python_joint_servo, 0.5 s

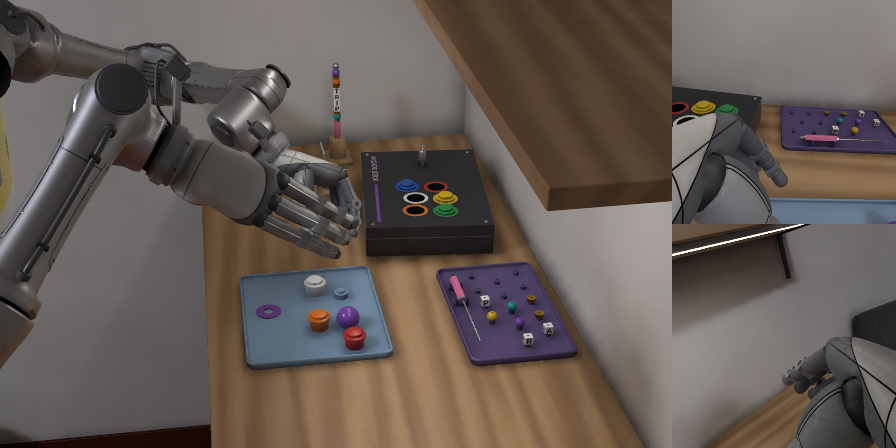R joints 20 77 17 132 -122 88 -72, 533 -350 1124, 60 45 -66, 61 -79 2, 104, tips 9 -10 133, 25 112 135, 7 113 135, -11 113 131. L joints 37 52 -40 117 -144 61 -87, 597 101 851, 16 -60 -78, -96 -28 3, 28, tips 14 -20 134, 16 -82 136, 7 -47 80, -11 -43 71. Torso joints 658. Base. Camera 488 -1433 1680, 6 88 -47, 100 -9 -2
right.servo_j([0.350, 1.340, 0.303, 2.304, -2.124, 1.529, -1.262])
right.gripper.move(0.104)
right.move_thumb(0.009, -0.010, 0.133)
right.move_index(0.025, 0.112, 0.135)
right.move_middle(0.007, 0.113, 0.135)
right.move_ring(-0.011, 0.113, 0.131)
left.servo_j([0.654, 0.906, -0.694, 2.034, -2.505, 1.064, -1.526])
left.gripper.move(0.028)
left.move_thumb(0.014, -0.020, 0.134)
left.move_index(0.016, -0.082, 0.136)
left.move_middle(0.007, -0.047, 0.080)
left.move_ring(-0.011, -0.043, 0.071)
torso.move(0.658)
base.move(0.000, 0.000, 0.000)

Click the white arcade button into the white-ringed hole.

right.servo_j([0.350, 1.340, 0.302, 2.304, -2.125, 1.528, -1.261])
left.servo_j([0.584, 0.852, -0.738, 2.111, -2.637, 1.096, -1.468])
left.move_index(0.016, -0.081, 0.136)
base.move(0.000, 0.000, -0.001)
